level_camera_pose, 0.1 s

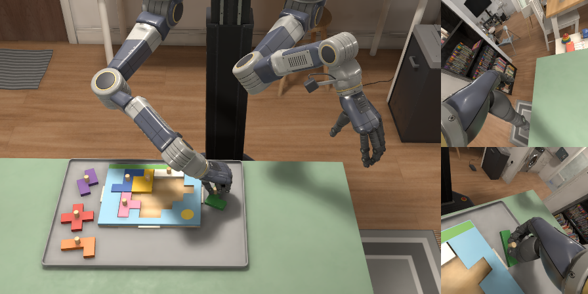R 16 1159 968, 0 100 0, 92 0 40, 6, tips 15 34 125, 24 55 126, 6 54 126, -10 40 64, -21 39 58. L 334 871 866, 0 100 0, -58 0 82, 96, tips 15 12 123, 21 -106 124, 4 -106 125, -13 -107 122, -28 -104 102. Base. Camera 1990, 2 71 70, 100 -3 0
R504790492500600500592500540006t500500500i500500500m500500500r500500500l500500500 L583718467500600500442500582096t500500500i500500500m500500500r500500500l500500500 B500500500

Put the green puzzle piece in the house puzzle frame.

R504790492500600500592500540000t500510498i499496498m500496498r500500497l501500498
